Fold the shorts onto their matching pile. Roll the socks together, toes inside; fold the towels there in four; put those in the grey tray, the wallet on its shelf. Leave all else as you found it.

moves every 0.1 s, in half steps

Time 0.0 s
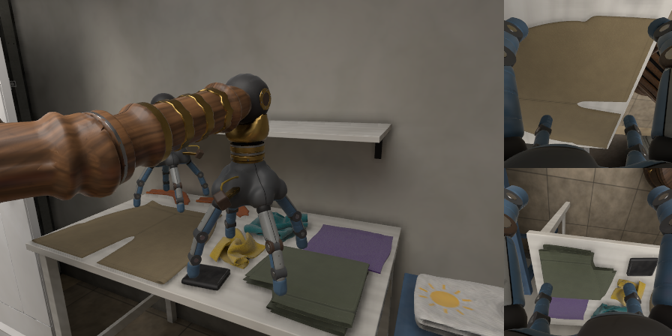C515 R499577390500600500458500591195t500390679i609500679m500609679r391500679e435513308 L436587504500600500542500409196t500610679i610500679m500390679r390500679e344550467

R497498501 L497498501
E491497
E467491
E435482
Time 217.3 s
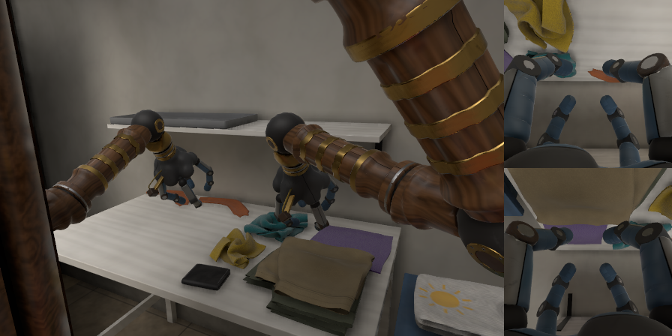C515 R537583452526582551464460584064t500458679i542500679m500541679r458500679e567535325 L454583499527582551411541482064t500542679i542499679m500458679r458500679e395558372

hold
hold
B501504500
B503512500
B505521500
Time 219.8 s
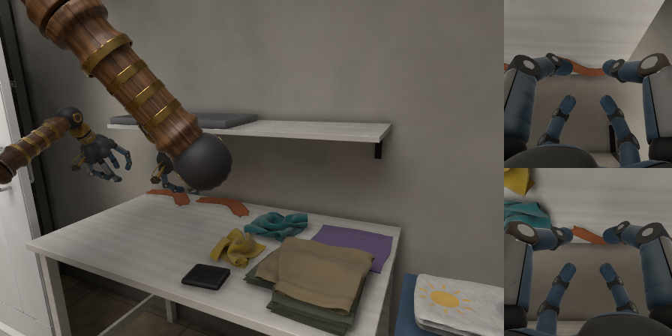C515 R447583528526582551464460584064t500458679i542500679m500541679r458500679e478535400 L363583575527582551411541481064t500542679i542499679m500458679r458500679e307558447

B502507500
hold
hold
hold
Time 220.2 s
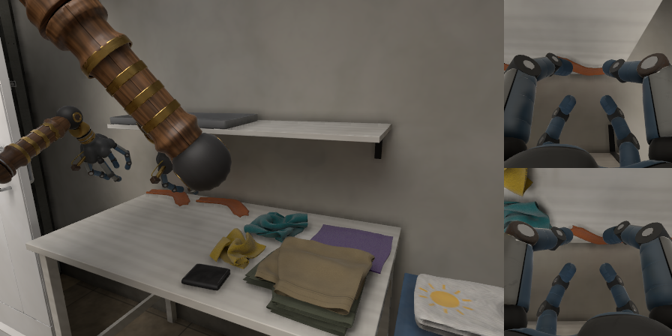C515 R447583529526582551464459584064t500458679i542500679m500541679r458500679e477535402 L364583575526582551410540481064t500542679i542499679m500458679r458500679e305558448

hold
hold
hold
hold
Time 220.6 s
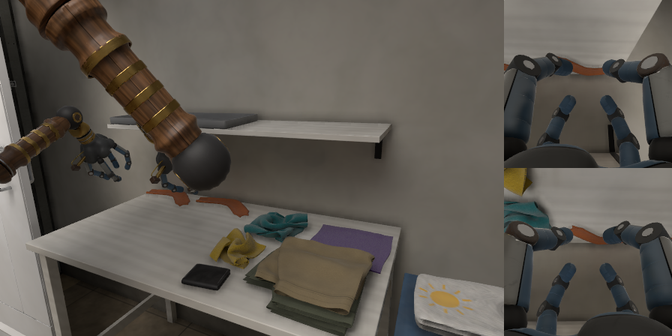C515 R446583529526582551464460584064t500458679i542500679m500541679r458500679e477535402 L363583575526582551410540481064t500542679i542499679m500458679r458500679e305558448

hold
hold
R499504498 L499504498
R497516499e499516503 L497516499e500516504
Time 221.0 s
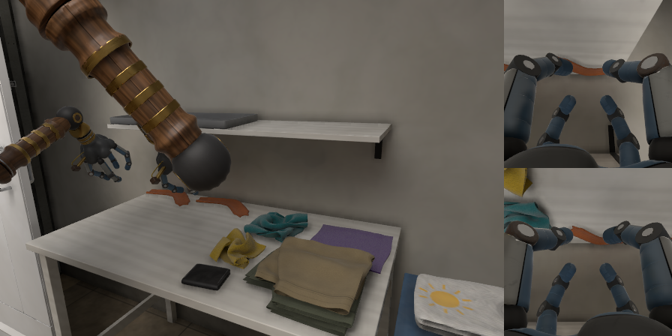C515 R447584529526582551464460584064t500458679i542500679m500541679r458500679e477535402 L363584575526582551410540481064t500542679i542499679m500458679r458500679e305558448

R497528499e499534503 L497530499e500534504
R497540499e499542503 L499540498e500542504
R499548498e498542501 L500548500e500540500
R499548498e498540501 L499548498e500540500
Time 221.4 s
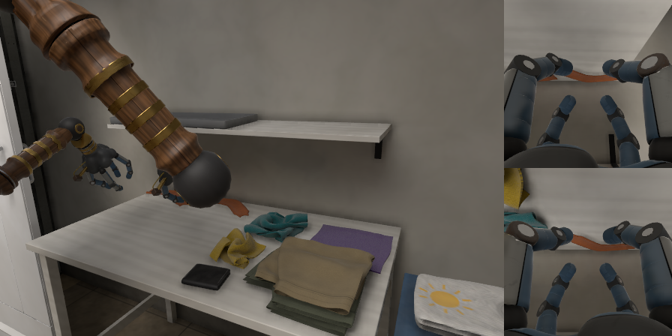C515 R446594529526582551464460584064t500458679i542500679m500541679r458500679e477543401 L363594575526582551410540481064t500542679i542499679m500458679r458500679e305567448

R499540498e501540502 L496540497e501540502
R499536498e501540502 L497536499e500540504
R499538498e499540503 L497538499e500540504
R497538499e499540503 L499538498e500540504
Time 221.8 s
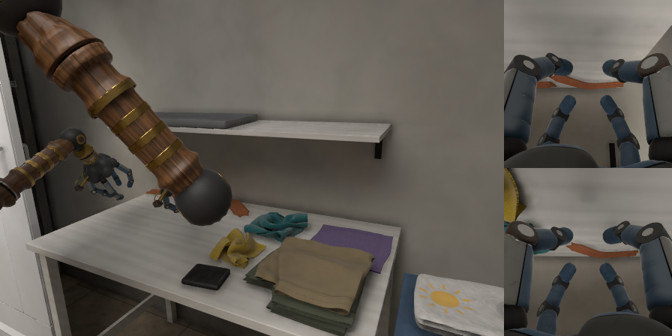C515 R447602529526582551464460584064t500458679i542500679m500541679r458500679e477552401 L363602575526582551410540481064t500542679i542499679m500458679r458500679e305575448

R497536499e499540503 L499536498e500540504
R499536498e499540503 L497536499e500540504
R499538498e501540502 L497538499e500540504
R499538498e501540502 L499538498e500540504
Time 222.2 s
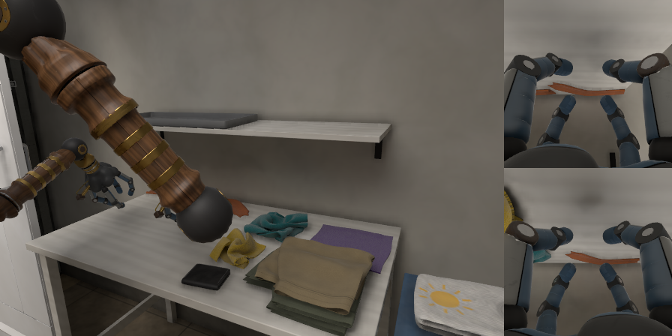C515 R447611529526582551464459584064t500458679i542500679m500541679r458500679e477561401 L363610575526582551410540481064t500542679i542499679m500458679r458500679e305584448

R497534499e499540503 L499534498e501540506
R497526499e502538504 L497526499e502540508
R497514499e503526505 L497516499e502528508
hold
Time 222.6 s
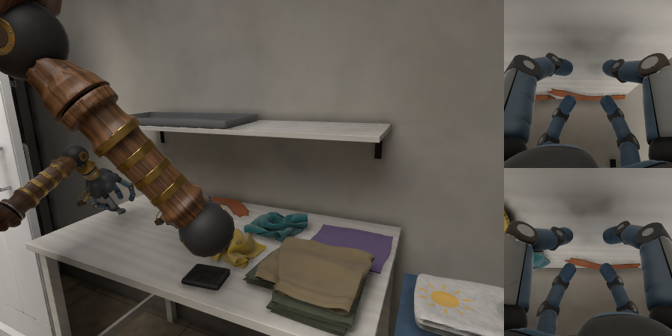C515 R446617529526582551464459584064t500458679i542500679m500541679r458500679e477569402 L363617575526582551410540481064t500542679i542499679m500458679r458500679e305592448

L499500498
L499500498
hold
R499500498
L502500504t500495500i494501500m500505500r504500501
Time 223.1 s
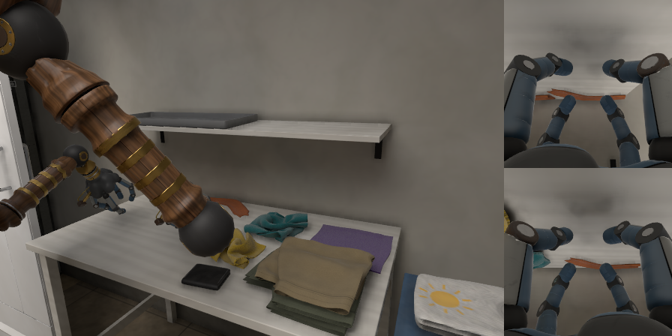C515 R446617529526582551464460584064t500458679i542500679m500541679r458500679e477569402 L363617575526582551410540481064t500542679i542499679m500458679r458500679e305592449

L506500512
L510500524502500499500t500495500i494500500m500505500r505500500
L515500533504500498500t500497499i495500498m500505498r505500498
L518500538504500498500t500489496i484500494m500516494r516500494
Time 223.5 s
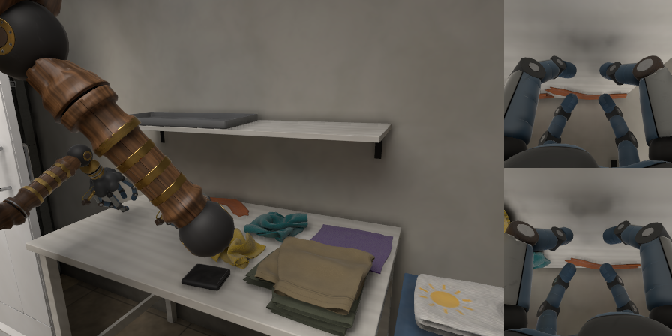C515 R447617529526582551464460584064t500458679i542500679m500541679r458500679e477569402 L366617580527581552411541482053t500536679i536500679m500464679r463500679e306592454

L518500540504500498500t500497499i495500499m500504499r504500499
L519500542504500498500t500493497i490500496m500509496r510500496
L520500539504500498500t500505502i508500503m500493503r494500503
L520500539504500498500
